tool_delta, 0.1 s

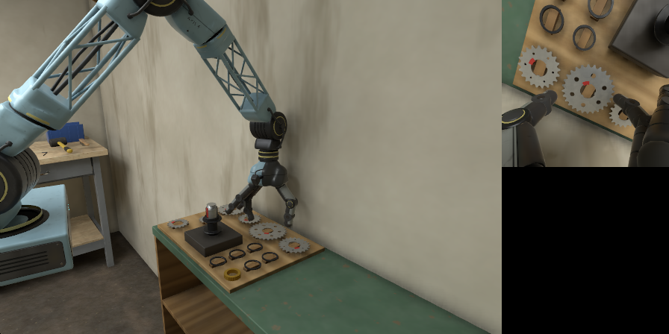R 47 438 970, 0 100 -8, -87 4 49, 102, tips 0 -64 176, 30 124 157, 0 62 178, -30 123 159. Camera 505, 0 28 96, 100 2 0

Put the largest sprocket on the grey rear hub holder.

R499500504500500500501t500500500i500500500m500500500r500502498
